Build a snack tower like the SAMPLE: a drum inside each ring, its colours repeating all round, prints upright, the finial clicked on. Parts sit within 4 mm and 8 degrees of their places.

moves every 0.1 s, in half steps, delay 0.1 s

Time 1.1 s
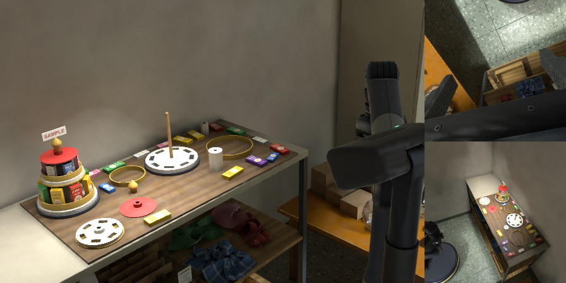C524 R596653553501600500416500445110e581623474

hold
R500498500
R500492500e500492500
R500482500e500482500
R500474500e500472500
R500466500e500464500
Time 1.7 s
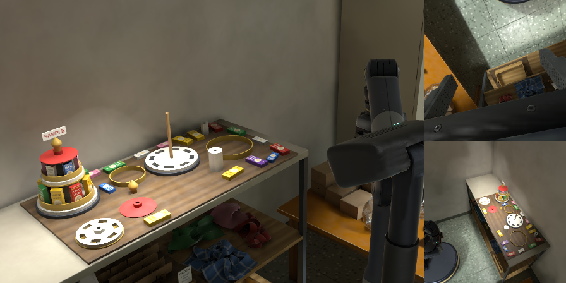C524 R596651553501600500416500445110e581622474

R500460500e500460500
R500452500e499460502
R500450500e501460502
R502452501e500458500
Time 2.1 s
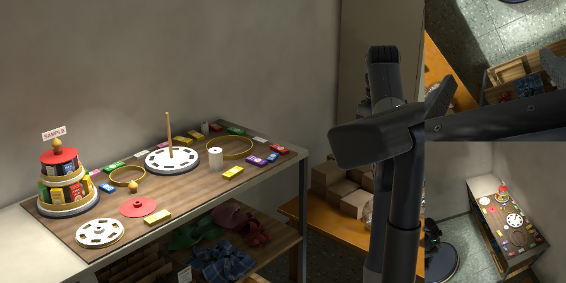C524 R596642553500600500416500445110e581613475

R500458500e500458500
R500460500e500460500
R501458498e500458500
R501458498e501458498
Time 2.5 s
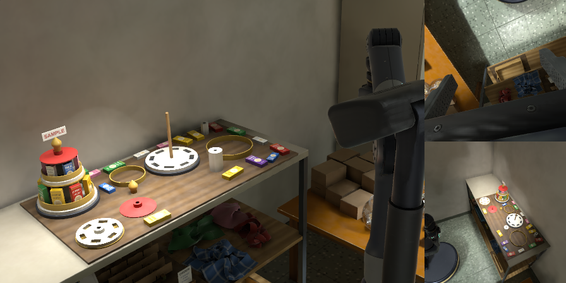C524 R596632553501600500416500445110e581604475

R500456500e500458500
R500456500e500458500
R500456500e500458500
R500456500e500458500
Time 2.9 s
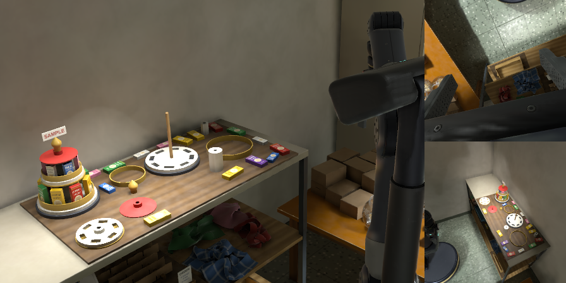C524 R596623553501600500416500445110e581594475

R500456500e500458500
R500456500e500458500
R500456500e500458500
R502456501e500458500
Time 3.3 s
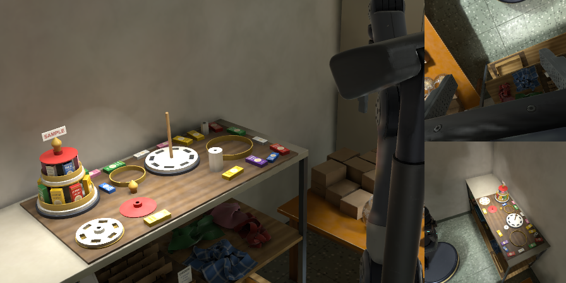C524 R596614553501600500416500445110e581584475

R502456501e500458500
R500458500e500458500
R500460500e500458500
R500458500e500458500
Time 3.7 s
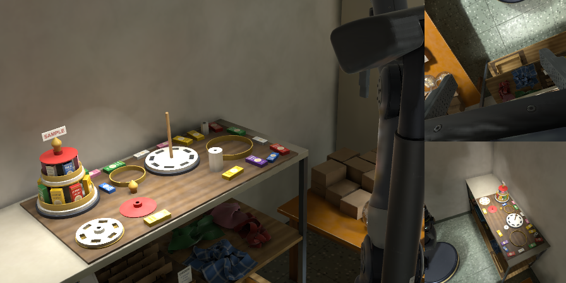C524 R596604553501600500416500445110e581575475

R500456500e500458500
R500458500e500458500
R501458498e500458500
R501458498e500458500
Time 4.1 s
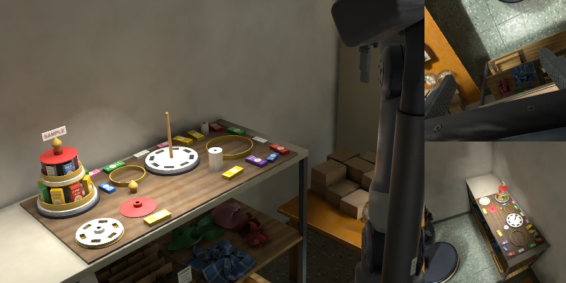C524 R596594553501600500416500445110e581566475

R500460500e500458500
R500464500e501458498
R500472500e499460496
R500480500e499472498
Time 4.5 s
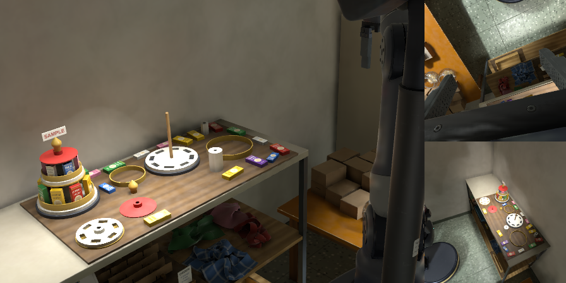C524 R596585553500600500416500445110e581556475

R500490500e500488500
hold
hold
R500516500
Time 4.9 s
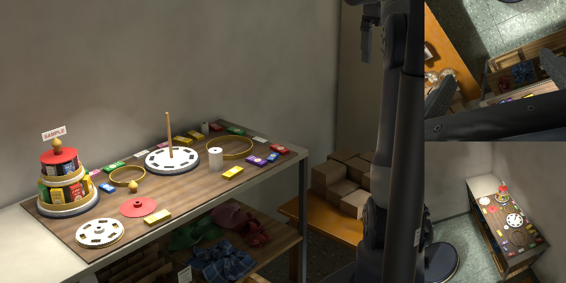C524 R596583553501600500416500445110e581552474

R500542500
R500576500
R498606499
R498624501
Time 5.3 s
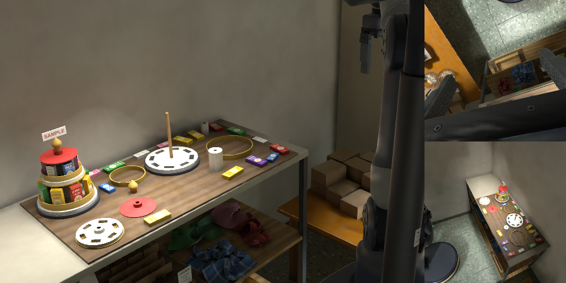C524 R596592553500600500417500445110e580552472

R499626502
R501624502
R502616501
R502586499
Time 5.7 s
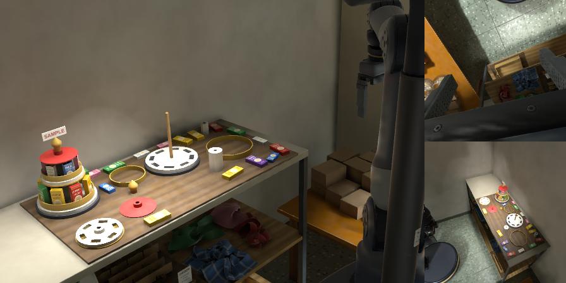C524 R596617553501600500417500445110e580552470

R502552499
R502524499
R500506500
hold
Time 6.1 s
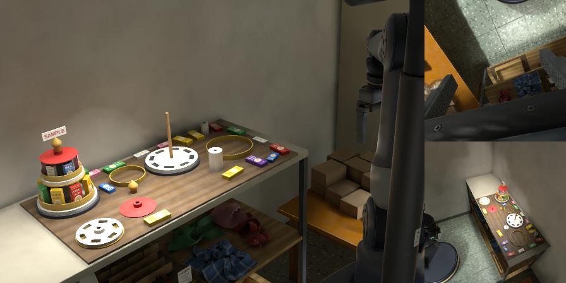C524 R596634553500600500417500445110e580552473

R500498500
hold
hold
hold
R502498501
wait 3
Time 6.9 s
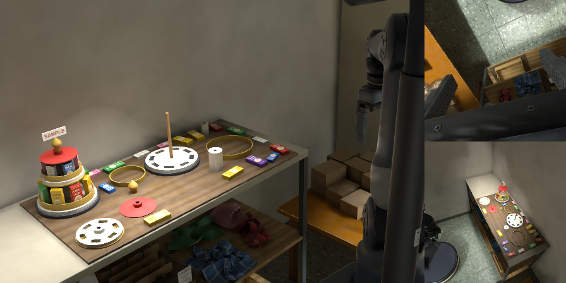C524 R596634553501600500417500445110e580552473

B502500500
B509499500
B518498500
B528498500
B537497500
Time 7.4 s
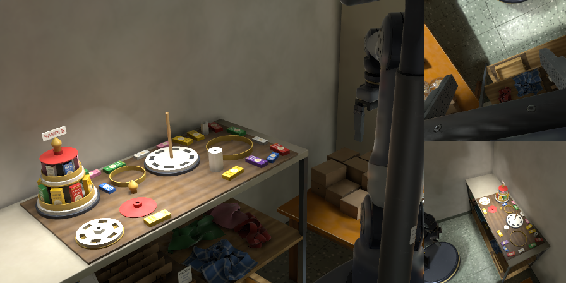C524 R595634556500600500417500445110e579552476

B545497500
B551496500
B557495500
B562495500
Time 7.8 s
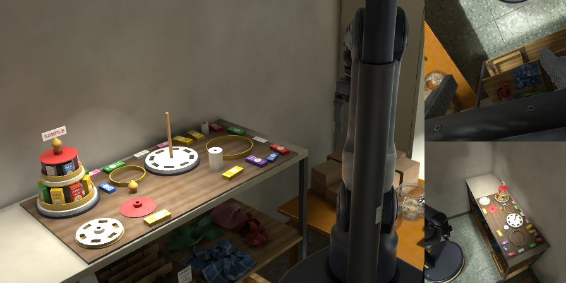C524 R585634573500600500417500445110e569552493

B566495500
R498500501 B567495500
B568494500
B567494500
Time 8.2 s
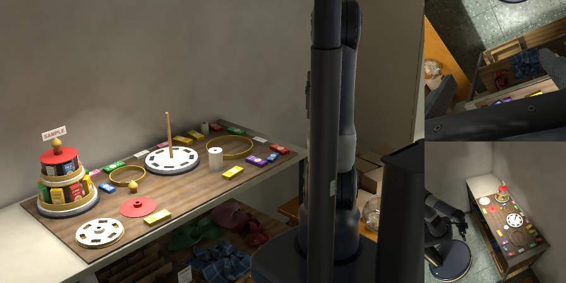C524 R571634598501600500417500445110e555552517

B564495500
B560496500
B555496500
B549496500
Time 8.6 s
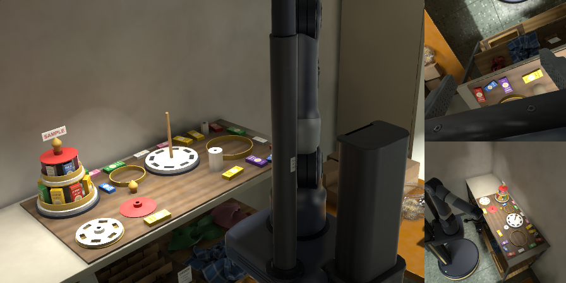C524 R557634623501600500417500445110e542552542

B541496500
B534497500
B525498500
B514499500
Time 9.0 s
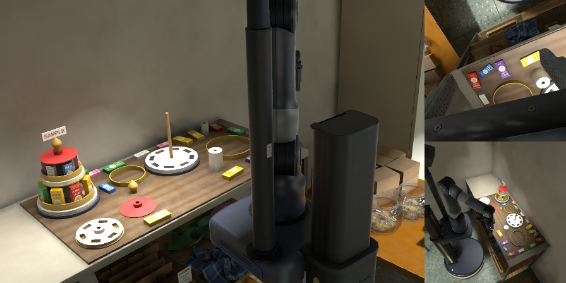C524 R548634639501600500417500445110e532552559

hold
hold
hold
hold
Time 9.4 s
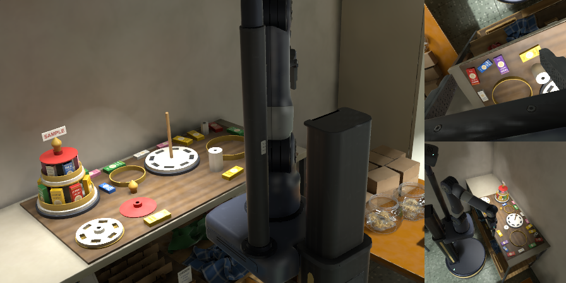C524 R546634642501600500417500445110e531552562

R499500502500500500460
R494498505500498500460
R486498512500494500460
R470510530500488500460
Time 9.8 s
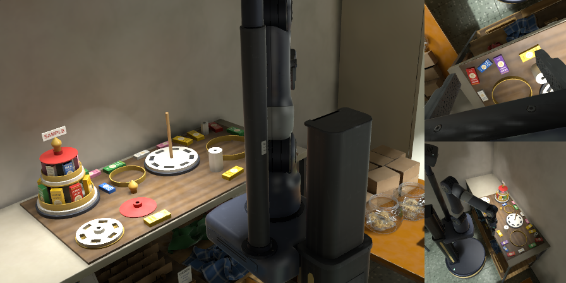C524 R546634643501600500417500444096e531552562

R456528547500480500460
R446548559500476500460
R441564563500472500460
R439574561499472502462
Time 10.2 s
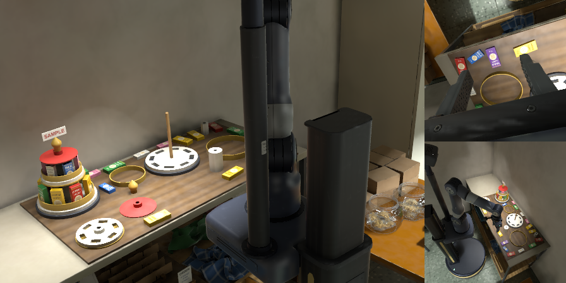C524 R537640652501600500425501434060e531553572

R443576558501472502500
R444578558502472501500
R444580558502470501500
R447582557502472501500
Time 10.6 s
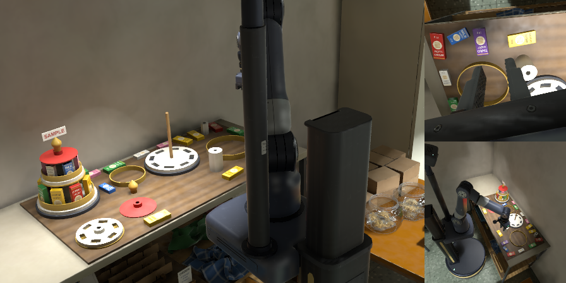C524 R524657665501600499441500419024e528558591

R448584555502472501500
R448582553501472502500
R449584551501472502500
R451584550502472501500
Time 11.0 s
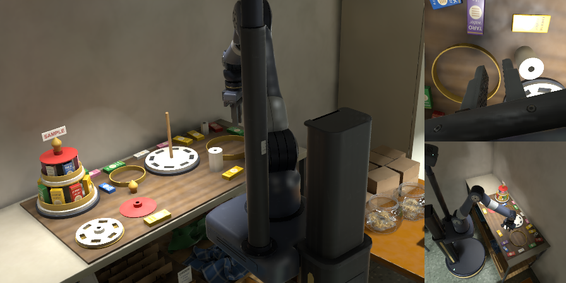C524 R514673676501600500458500409022e523567609

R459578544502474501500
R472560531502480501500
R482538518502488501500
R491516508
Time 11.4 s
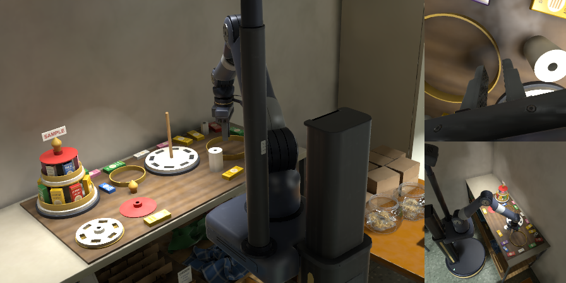C524 R503692687500600500478500402022e517579623

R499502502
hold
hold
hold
